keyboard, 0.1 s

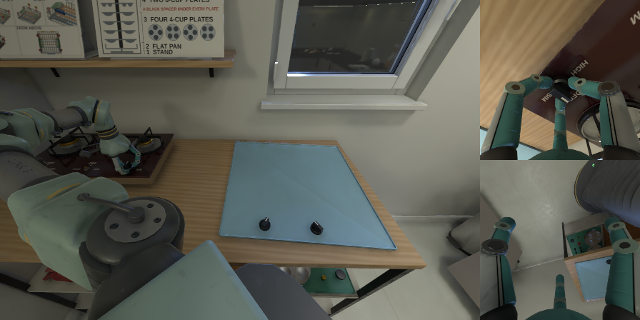R 453 256 -125, 0 100 0, -64 0 77, 142, tips 0 -82 147, 71 41 147, -71 41 147. L -452 473 520, 0 100 1, -95 -1 31, 29, tips 0 23 144, 19 -11 143, -21 -11 144. Base. Head 50 40. Camera 558, 0 64 77, 100 0 0

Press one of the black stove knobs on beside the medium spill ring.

L> x15
